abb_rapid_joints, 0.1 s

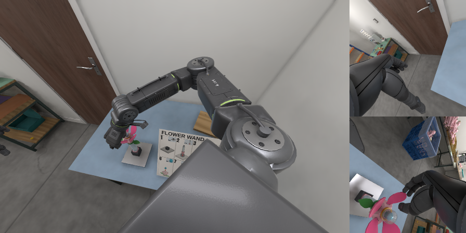R joints 84 42 -98 119 74 -52 -36, 446 -50 271, 43 -11 -89, -27 93 -25, 22, tips 12 22 104, 20 57 105, 6 57 105, -8 34 55, -18 33 50. L joints 114 49 -110 105 73 -65 61, 575 198 425, 0 0 -100, -100 0 0, 81, tips 13 10 103, 18 -89 104, 3 -90 105, -11 -90 102, -24 -88 86. Torso joints 837. Base. Head -44 51. Camera 109 -52 741, 44 -44 -78, -70 -72 0
T_ROB_R: MoveAbsJ [83.6,41.8,-97.8,118.9,73.8,-51.7,-35.9], vmax, fine, tool0;
T_ROB_R: g_MoveTo 22.3;
T_ROB_R: Set_thumb [12.3,22.2,104.4];
T_ROB_R: Set_index [20.2,57.1,105.5];
T_ROB_R: Set_middle [5.5,57.1,105.5];
T_ROB_R: Set_ring [-8.2,34.1,55.2];
T_ROB_R: Set_little [-17.6,33.1,49.5];
T_ROB_L: MoveAbsJ [114.4,49.1,-109.7,105.2,73.0,-64.6,61.4], vmax, fine, tool0;
T_ROB_L: g_MoveTo 80.6;
T_ROB_L: Set_thumb [12.7,10.4,103.3];
T_ROB_L: Set_index [17.7,-89.1,104.2];
T_ROB_L: Set_middle [3.4,-89.6,105.2];
T_ROB_L: Set_ring [-10.5,-90.1,102.1];
T_ROB_L: Set_little [-23.7,-87.9,85.7];
Set_torso [837.0];
Set_base [0.0,0.0,0.0];
Set_head [-44.3,51.4];

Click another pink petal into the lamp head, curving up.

T_ROB_R: MoveAbsJ [75.4,52.5,-93.3,120.2,67.1,-35.6,-23.7], vmax, fine, tool0;
T_ROB_R: g_MoveTo 22.7;
T_ROB_R: Set_thumb [12.4,21.6,105.1];
T_ROB_R: Set_index [20.2,56.1,105.4];
T_ROB_R: Set_ring [-8.3,34.1,54.4];
T_ROB_R: Set_little [-18.0,32.7,49.2];
T_ROB_L: MoveAbsJ [114.2,48.9,-109.7,104.8,72.9,-64.4,61.4], vmax, fine, tool0;
Set_torso [838.1];
Set_base [-0.1,0.0,0.0];
